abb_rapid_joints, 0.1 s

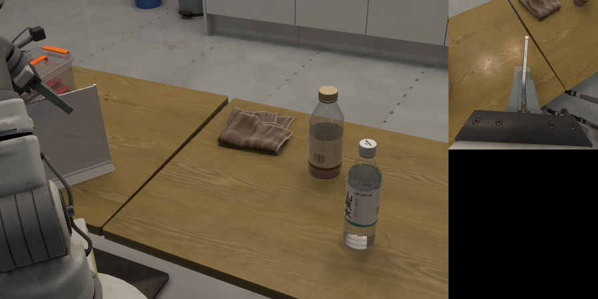R joints -92 35 5 97 133 -56 117, 99 531 180, 56 10 -82, 17 -99 0, 5. Torso joints 243. Camera 110 -642 801, 23 80 -56, 95 -31 -6
MoveAbsJ [-92.3,35.3,5.5,96.9,132.8,-56.5,117.0], vmax, fine, tool0;
g_MoveTo 4.5;
Set_torso [242.7];

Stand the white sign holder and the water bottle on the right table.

MoveAbsJ [-92.4,35.4,5.4,96.9,132.8,-56.4,117.0], vmax, fine, tool0;
g_MoveTo 41.2;
